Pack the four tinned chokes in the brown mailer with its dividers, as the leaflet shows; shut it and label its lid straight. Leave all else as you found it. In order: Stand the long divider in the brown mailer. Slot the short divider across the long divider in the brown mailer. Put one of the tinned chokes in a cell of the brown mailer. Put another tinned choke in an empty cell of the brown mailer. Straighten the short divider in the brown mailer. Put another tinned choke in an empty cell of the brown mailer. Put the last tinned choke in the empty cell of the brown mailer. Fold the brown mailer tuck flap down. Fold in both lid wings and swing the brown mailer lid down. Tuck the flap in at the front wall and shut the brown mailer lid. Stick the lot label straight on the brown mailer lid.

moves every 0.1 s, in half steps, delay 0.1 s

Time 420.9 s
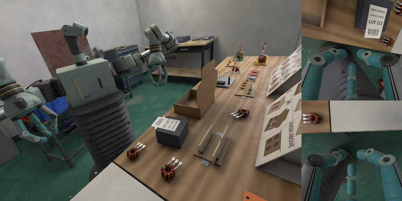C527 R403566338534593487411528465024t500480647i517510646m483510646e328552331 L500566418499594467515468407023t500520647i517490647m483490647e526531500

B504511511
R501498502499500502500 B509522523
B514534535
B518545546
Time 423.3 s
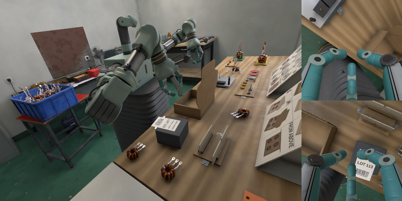C527 R517566384536593503435527429024t500480647i517510646m483510646e453551345 L569566498513594470555468423024t500520647i517490647m482490647e556530583

hold
hold
R508506486505514504500
R521514473508528507500
R530522461514540510500e506500502
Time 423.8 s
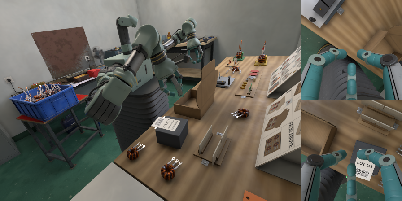C527 R518566383535594503433527431024t500480647i517510646m483510646e453552345 L569566498513594470555468423024t500520647i517490647m482490647e556530583

R534524456516544511500
R534522456514546510500
R532522455514548510500
R532522457514548510500e515496505
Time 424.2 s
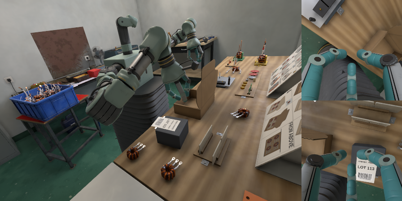C527 R524571376529596502416527454024t500480647i517510646m483510646e455552345 L569566498513594470555468423024t500520647i517490647m482490647e556530583

R531522459514548510500
R531520459514548510500
R530520461514548510500
R530520461514548510500
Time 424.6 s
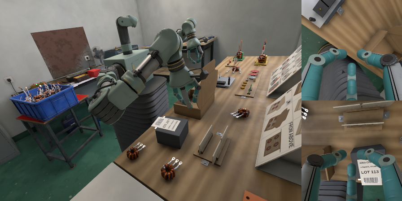C527 R528574370525597503406525476024t500480647i517510646m483510646e457551346 L569566498513594470555468423024t500520647i517490647m482490647e556530583

R530520461514546510500e523498507 Le503502497
R529522461514546510500
R529522461514546510500
R531520459514548510500
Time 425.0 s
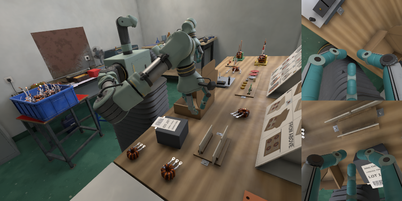C527 R534578363519598505402519505024t500480647i517510646m483510646e461551347 L569566498513594470555468423024t500520647i517490647m482490647e556531583

R533522458514548510500
R534522456514548510500
R534526456514548510500e536496513 Le503502497
R535526454514548510500
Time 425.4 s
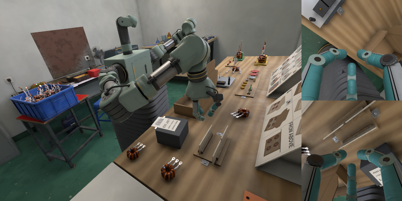C527 R538581357515599508405513528024t500480647i517510646m483510646e466552348 L569566498513594470555468423024t500520647i517490647m482490647e556531583

R537526453514546510500
R538526449514546510500
R538526451512544510500
R527520464508532507500
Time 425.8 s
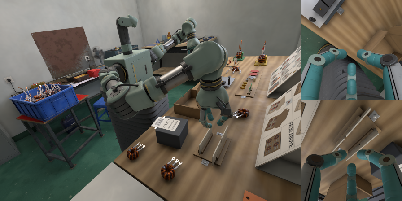C527 R545586349511599513416503554024t500480647i517510646m483510646e472551351 L569566498513594470555468423024t500520647i517490647m482490647e556531583

R515510479
R504502493501508502500
hold
hold
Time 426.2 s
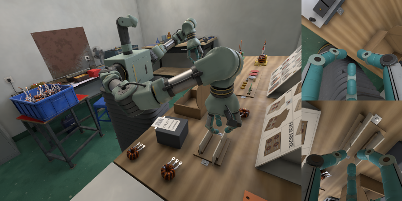C527 R547588346510598514421500561024t500480647i517510646m483510646e475551353 L569566498513594470555468423024t500520647i517490647m482490647e556531583

hold
R492526498
R489554497501502498500
R485576495
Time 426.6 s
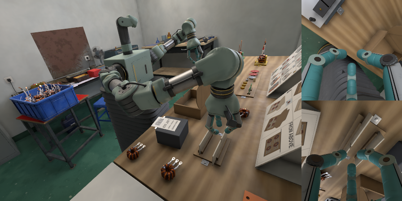C527 R547591346510599514421500561024t500480647i517510646m483510646e475553352 L569566498513594470555468423024t500520647i517490647m482490647e556531583

R487580496
R490576497
R494568500
R496548501
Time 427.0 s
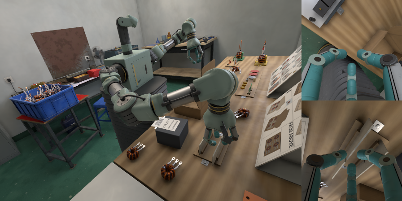C527 R546605345511598514421500562024t500480647i517510646m483510646e472561351 L569566498513594470555468423024t500520647i517490647m482490647e556531583

hold
hold
hold
hold
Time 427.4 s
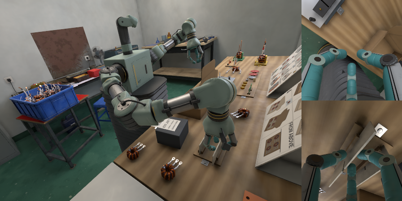C527 R545607346511598514421500562024t500480647i517510646m483510646e471564351 L569566498513594470555468423024t500520647i517490647m482490647e556531583

Rt500505500i497498500m503498500
Ri496498500m504498500
Rt500505500
Rt500505500i496498500m504498500
Rt500505500i496498500m504498500
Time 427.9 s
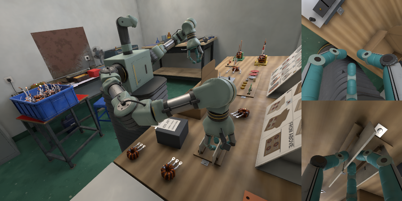C527 R545607346511598514421500562014t500486647i513508646m487508646e471564351 L569566498513594470555468423024t500520647i517490647m482490647e556531583

Rt500505500i496498500m504498500
Rt500506500i496498500m504498500
Rt500501500i496497500m504497500
Rt500500499i500499500m505497500
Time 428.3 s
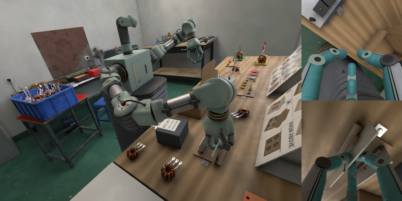C527 R545607345511598514421500562007t500490648i510506647m490507647e471564351 L569566498513594470555468423024t500520647i517490647m482490647e556531583

Rm505496499
Rt500503499i498499499
Rt500507498i494496497m505497497
Rt500510496i490494495m508495495
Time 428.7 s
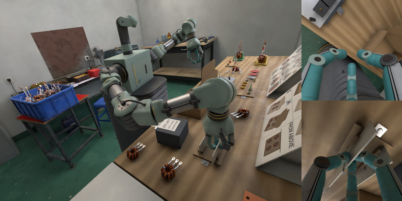C527 R545607346511598514421500562003t500490648i508505646m493505647e471564351 L569566498513594470555468423024t500520647i517490647m482490647e556531583

Rt500511494i488493493m511493492
R498494501
R498474501i490493494
R498452501i491493494m509492493
R498434499
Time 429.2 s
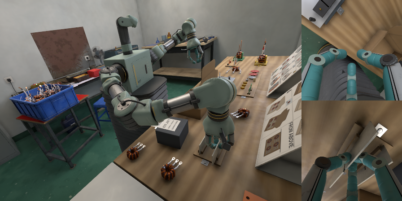C527 R546606346511598514421500562001t500491647i507505646m494505646e471562351 L569566498513594470555468423024t500520647i517490647m482490647e556531583

R493428502
R476432510e491470495
R452438521499500502500
R422450537
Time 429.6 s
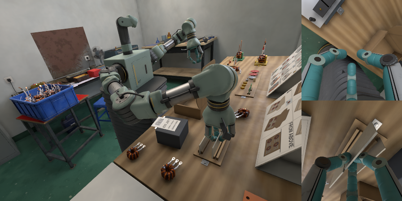C527 R544595346511598514421500562001t500491647i506505646m494505646e470556350 L569566498513594470555468423024t500520647i517490647m482490647e556531583

R398458555
R386466574
R387468592
R398472609
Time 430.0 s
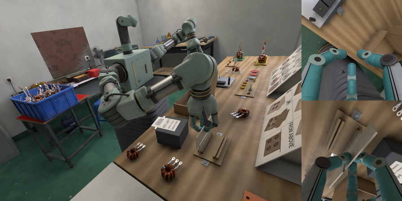C527 R530589354511599513422500562001t500491647i506505646m494505646e456557345 L569566498513594470555468423024t500520647i517490647m482490647e556531583

R417472623
R445478636
R472480644
R502486647500498500500
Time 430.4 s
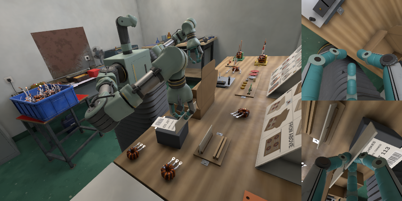C527 R518585373511599513422500562001t500491647i506505646m494505646e453558345 L569566498513594470555468423024t500520647i517490647m482490647e556531583

R525490647i491492494m508492494e600500530
R545496643499500498500e615494541
R559502639
R569506633499500496500
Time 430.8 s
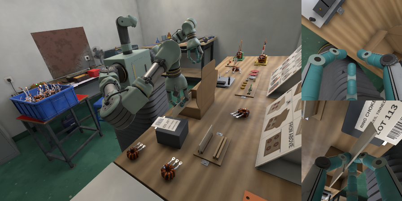C527 R522584395511599512421501562001t500491647i506505646m494505646e469558350 L569567498513594470555468423024t500520647i517490647m482490647e556531583

R574510631
R577514627499500496500e618498575
R576518623499500496500
R569518612498500493500
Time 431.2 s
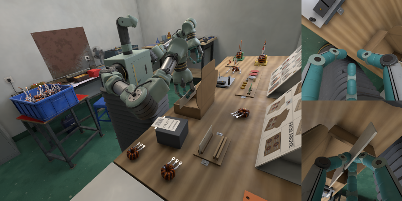C527 R535586418513599511421503562001t500491647i506505646m494505646e488558361 L569566498513594470555468423024t500520647i517490647m482490647e556531583

R559518595
R537512565
R519506535
hold
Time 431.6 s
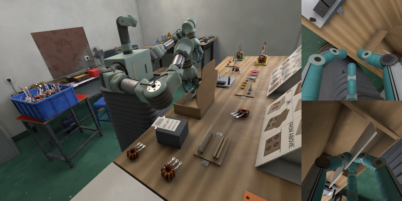C527 R543589430515598510421505562001t500491647i506505646m494505646e498558370 L569567498513594470555468423024t500520647i517490647m482490647e556530583

hold
hold
hold
R501516498501500502500
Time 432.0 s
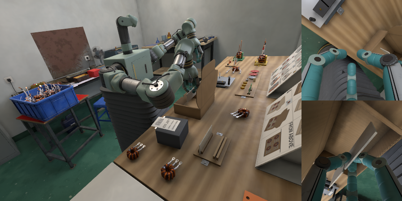C527 R543589430515598511422505562001t500491647i506505646m494505646e499559371 L569566498513594470555468423024t500520647i517490647m482490647e556530583

R501536496501500504500
R501556496
R499566496501500502500
R499570498
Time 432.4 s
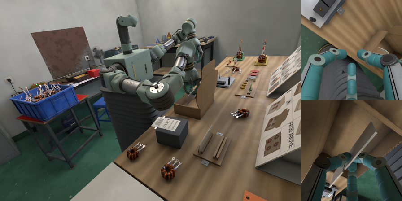C527 R543595430513599511421503562001t500491647i506505646m494505646e498563370 L569566498513594470555468423024t500520647i517490647m482490647e556531583

R496568499
R496560499
R496548499
R496530499
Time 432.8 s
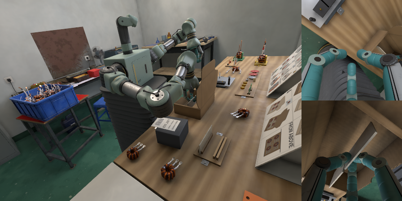C527 R543606430513599512421503562001t500491647i506505646m494505646e496571370 L569566498513594470555468423024t500520647i517490647m482490647e556531583

Rt499511495i492492495m507492495
hold
hold
hold
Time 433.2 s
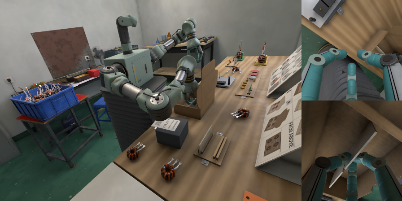C527 R543608430513599511421503562001t500490647i506505646m494504646e496572370 L569566498513594470555468423024t500520647i517490647m482490647e556531583

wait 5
Rt500506497i496496497m504496497
Rt500500499i499500500m501500500
Rt500498500i501501500m499501500
Rt500498500i503501500m497501500
Rt500497500i504502500m496502500
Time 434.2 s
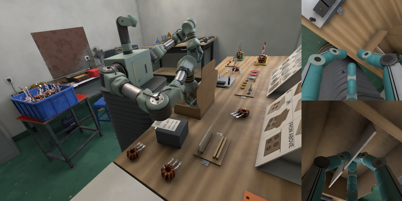C527 R543608430513599511421503562006t500488648i508506646m492506647e496572370 L569566498513594470555468423024t500520647i517490647m482490647e556531583

Rt500493499i508504500m493503500
Rt500492499i508504500m492504500
hold
Rt500498500m496502500
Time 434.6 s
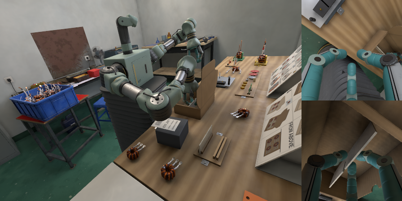C527 R543608430513599511421503562021t500480647i515510646m485509646e496572370 L569566498513594470555468423024t500520647i517490647m482490647e556531583

hold
R498486499
R498464499i501500500
R499442498e513466504
R497428497
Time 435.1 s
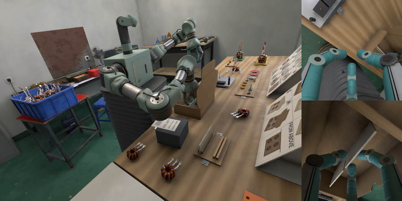C527 R543606430513599512421503562024t500480647i517510646m483510646e496570370 L569566498513594470555468423024t500520647i517490647m482490647e556531583

R484428485498500501500
R461436461496500501500
R437450431
R417462406495500503500
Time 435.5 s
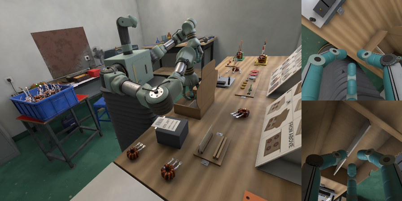C527 R541596427512599510421504562024t500480647i517510646m483510646e494562366 L569566498513594470555468423024t500520647i517490647m482490647e556531583

R410472390495500503500
R411480377493500504500
R426486369492500506500
R452488360491500508500e396476444
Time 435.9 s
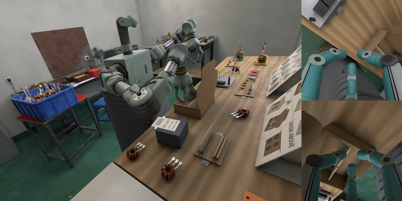C527 R528591410511599507421505562024t500480647i517510646m483510646e477558354 L569566498513594470555468423024t500520647i517490647m482490647e556531583

R484492357491500510500e416470458
R520496358490500512500e450466479
R551500363490500512500
R574502370490502512500
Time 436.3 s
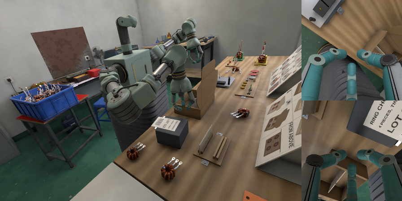C527 R526591388506600503421503561024t500480647i517510646m483510646e467553349 L569566498513594470555468423024t500520647i517490647m482490647e556531583

R587506382488502513500
R592512396488502513500
R576526420488500513500
R550544452
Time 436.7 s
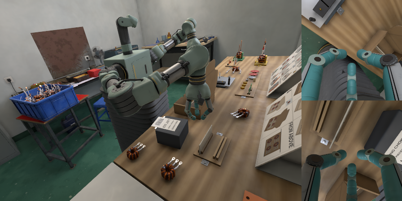C527 R539592370499600498421500562024t500480647i517510646m483510646e475548353 L569566498513594470555468423024t500520647i517490647m482490647e556531583

R523560478
R506570493
R501562498498500499500
R498540499
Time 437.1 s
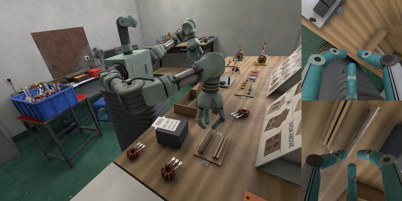C527 R543603365496600495421500562024t500480647i517510646m483510646e477552354 L569566498513594470555468423024t500520647i517490647m482490647e556531583

hold
hold
hold
hold
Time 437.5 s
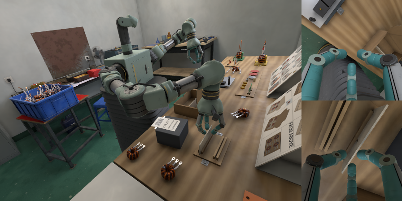C527 R544605365496600495421500562024t500480647i517510646m483510646e477554354 L569566498513594470555468423024t500520647i517490647m482490647e556531583

Rt500504500i497498500m503498500
Rt500505500m504497500
Rt500505500i496498500
Rt500505500i496498500m504497500
Rt500505500i496498500m504498500
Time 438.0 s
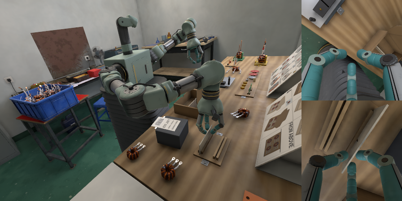C527 R544605365496600495421500562015t500485647i514508646m486508647e477554354 L569566498513594470555468423024t500520647i517490647m482490647e556531583

Rt500505500i496498500m504498500
Rt500505500i496498500m505498500
Rt500501500i496497500m505497500
Ri496497500m500499499
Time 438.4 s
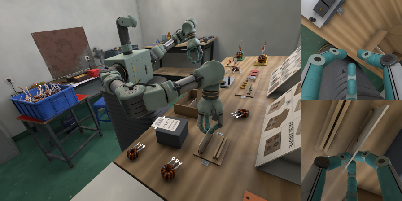C527 R544605365496600495421500562006t500490647i510506647m491506648e477554354 L569566498513594470555468423024t500520647i517490647m482490647e556531583

Ri495496500
Ri495496499
Rt500505498i497498498m505497498
Rt500508496i493495494m509494496
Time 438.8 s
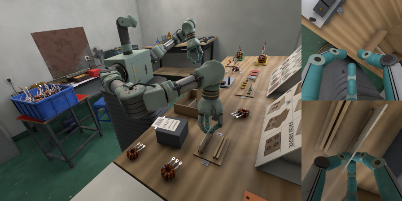C527 R544605365496600495421500562005t500488648i507505648m490506646e477554354 L569566498513594470555468423024t500520647i517490647m482490647e556531583

Rt500511495i490493492m513493494
R498494501t500510495m510493494
R498478501
R498458501
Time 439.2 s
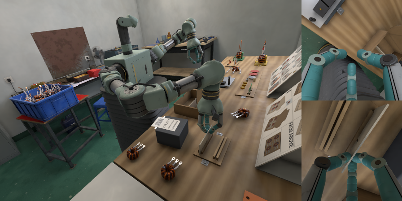C527 R544605365496600495421500562001t500490647i506505646m494504646e477554354 L569566498513594470555468423024t500520647i517490647m482490647e556531583

R495442503500492500500
R488438505501484498500
R474438517501470498500
R458440529501460496500e472470488
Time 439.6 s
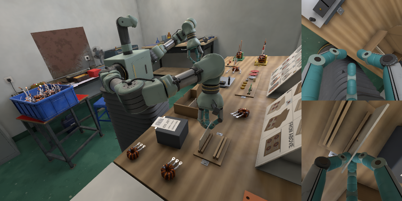C527 R543596366497600495417500556001t500490647i506504646m494504646e476548354 L569566498513594470555468423024t500520647i517490647m482490647e556531583

R441440551501454496500e461478482
R429442569501450496500e461476484
R422446585501450496500e463480485
R421454597501450496500
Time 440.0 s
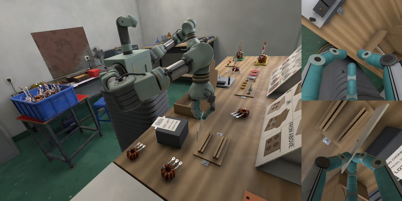C527 R535588373500600495407502537001t500490647i506504646m494504646e470544351 L569566498513594470555468423024t500520647i517490647m482490647e556531583

R426460607501448498500
R433468613501448498500
R446478619500448500500
R456484620500450500500
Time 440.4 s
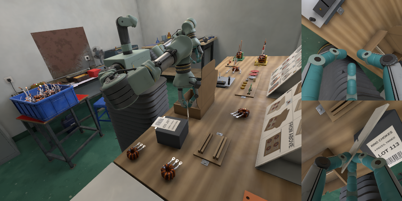C527 R524582390503600495401504510001t500490647i506504646m494504646e469541351 L569566498513594470555468423024t500520647i517490647m482490647e556531583

R471492619500450500500
R482498616500450500500
R496504610500448500500
R506508604500448500500
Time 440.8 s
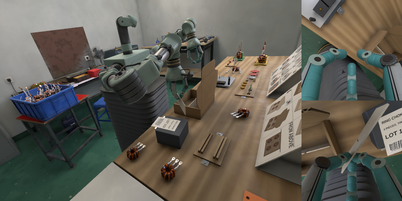C527 R520581410505600495402504479001t500490647i506504646m494504646e480540356 L569566498513594470555468423024t500520647i517490647m482490647e556531583

R519510596500448500500
R532512589500450500500
R543512580500450500500e571506557
R554512572500450500500
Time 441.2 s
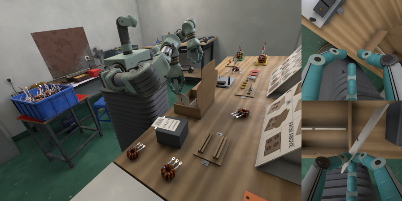C527 R524583425506600496411504454001t500490647i506504646m494504646e491540365 L569566498513594470555468423024t500520647i517490647m482490647e556531583

R562512564501448498500
R568512558501448498500
R570512552501450498500
R568510545500454500500
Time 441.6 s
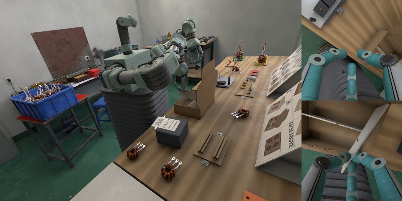C527 R533585433507600498425504434001t500490647i506504646m494504646e500539374 L569566498513594470555468423024t500520647i517490647m482490647e556531583

R549506531500466500500
hold
hold
R500498500501498498500
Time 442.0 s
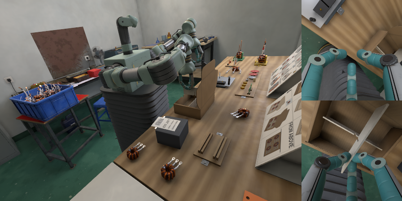C527 R541587438506600499438503422001t500490647i506504646m494504646e504539378 L569566498513594470555468423024t500520647i517490647m482490647e556531583

hold
hold
R496514501
R496532501502500499500
